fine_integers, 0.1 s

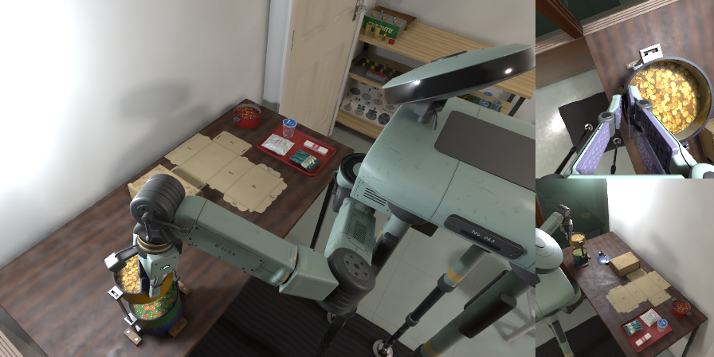R 463 518 245, 7 20 -98, 93 -36 0, 7. Base. Camera 130 686 925, 34 -60 -72, -83 -55 8
46312,51770,24488,-24775,-17035,-2594,701,0,0,0

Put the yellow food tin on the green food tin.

46318,51767,23119,-24800,-17064,-2649,1,-13,26,1
